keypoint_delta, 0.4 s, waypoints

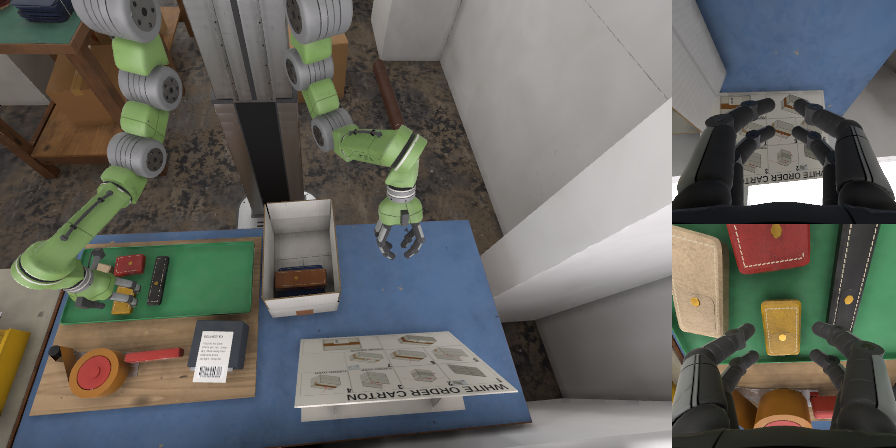R -539 856 220, 0 100 1, 100 0 7, 63, tips 18 -40 147, 18 40 147, -18 40 147, -18 -40 147. L 187 680 303, 13 89 -43, 99 -10 9, 20, tips 18 18 147, 18 -18 146, -18 -18 146, -18 18 146. Base. Camera 1713, 5 88 47, 100 -5 0

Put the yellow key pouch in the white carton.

R500532500496500500504500500t500500500i500499500m500500500r500500500 L501501500504499500495500500t500500500i500500500m500500500r500500500 B500501500
